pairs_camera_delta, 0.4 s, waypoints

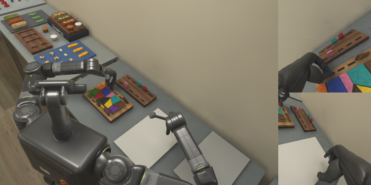R 152 177 1048, -7 68 73, 30 -68 67, 34, tips 15 13 124, 15 81 126, 6 43 74, -10 40 66, -22 39 60. L -173 -54 1287, -2 68 73, -68 53 -51, 2, tips 15 -37 125, 23 -53 126, 7 -54 125, -10 -42 56, -22 -41 51. Base. Camera 986, 6 -69 -73

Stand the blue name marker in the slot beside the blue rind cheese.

R: position x=+0 y=+0 z=+0 grip=+1 thumb thumb_x=+0 thumb_y=+0 thumb_z=+0 index index_x=+0 index_y=+0 index_z=+0 middle middle_x=+0 middle_y=+0 middle_z=+0 ring ring_x=+0 ring_y=+0 ring_z=+0 little little_x=+0 little_y=+0 little_z=+0 | L: position x=-1 y=+6 z=+6 grip=-2 thumb thumb_x=+1 thumb_y=-11 thumb_z=-4 index index_x=-1 index_y=+5 index_z=-2 middle middle_x=+0 middle_y=+5 middle_z=-2 ring ring_x=+0 ring_y=+0 ring_z=+0 little little_x=+0 little_y=+0 little_z=+0 | base forward=+0 left=+0 turn_left=+0.0
